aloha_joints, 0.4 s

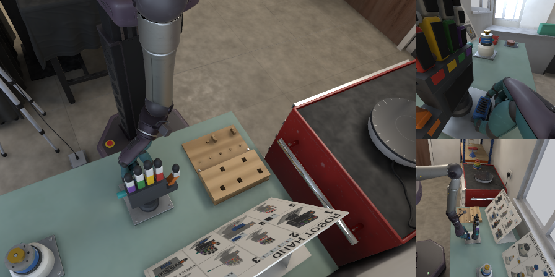R joints 19 79 -1 107 39 -54 52, 462 -236 29, 55 -10 -83, -12 -99 4, 24, tips 17 20 124, 15 73 125, 6 45 63, -10 43 56, -22 42 51. Torso joints 872. Base. Camera 816 -347 839, -39 38 -84, 57 81 11
[0.327, 1.372, -0.014, 1.871, 0.683, -0.941, 0.904, 0.25, 0.017, 0.020, 0.124, 0.015, 0.073, 0.125, 0.006, 0.045, 0.063, -0.010, 0.043, 0.056, -0.022, 0.042, 0.051, 0.872, 0.000, 0.000, 0.000]

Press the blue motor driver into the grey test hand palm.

[0.324, 1.361, -0.014, 1.876, 0.695, -0.931, 0.893, 0.10, 0.016, 0.041, 0.120, 0.017, 0.052, 0.120, 0.006, 0.045, 0.062, -0.011, 0.044, 0.055, -0.022, 0.042, 0.051, 0.871, 0.000, 0.000, 0.000]
